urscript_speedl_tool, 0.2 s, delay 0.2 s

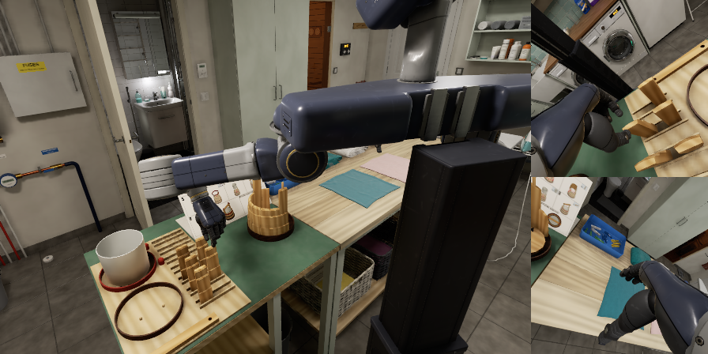R 381 413 1072, 0 100 0, -49 0 87, 96, tips 15 -12 123, 21 106 124, 4 106 125, -13 107 122, -28 104 102. L -202 596 748, 0 100 0, -64 0 77, 14, tips 15 -26 124, 15 -68 125, 6 -43 74, -10 -40 66, -22 -39 60. Base. Camera 1645, -2 45 89, 100 4 0

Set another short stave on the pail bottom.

speedl(in_tool([0.000, 0.000, 0.000, 0.00, 0.00, 0.00]), a=5) # right
rq_move(0) # right
set_thumb([0.000, 0.000, 0.000]) # right
set_index([0.000, 0.000, 0.000]) # right
set_middle([0.000, 0.000, 0.000]) # right
set_ring([0.000, 0.000, 0.000]) # right
set_little([0.000, 0.000, 0.000]) # right
speedl(in_tool([0.004, 0.000, 0.079, 0.00, 0.00, 0.00]), a=5) # left
rq_move(216) # left
set_thumb([0.000, 0.000, 0.000]) # left
set_index([0.000, 0.000, 0.000]) # left
set_middle([0.000, 0.000, 0.000]) # left
set_ring([0.000, 0.000, 0.000]) # left
set_little([0.000, 0.000, 0.000]) # left
set_base([0.000, 0.000, 0.00])
